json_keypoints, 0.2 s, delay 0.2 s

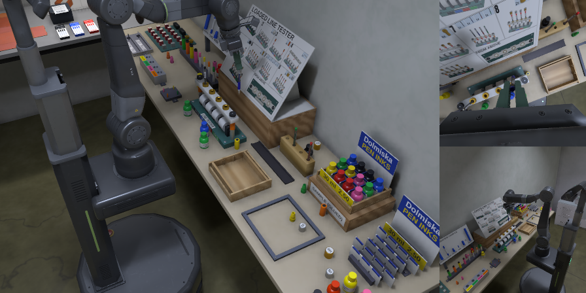R 480 -12 320, 21 -8 -97, -30 -95 1, 9. Base. Camera -170 -1174 1088, 33 68 -65, 89 -45 -1
{"arm": {"points": [454.6, -2.3, 437.4, 483.9, 1.8, 320.3, 475.4, -25.4, 320.7]}, "base": [0.0, 0.0, 0.000]}

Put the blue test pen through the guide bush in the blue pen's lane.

{"arm": {"points": [439.9, 96.3, 418.4, 464.4, 78.8, 301.4, 440.2, 65.9, 301.5]}, "base": [0.0, 0.1, 0.000]}
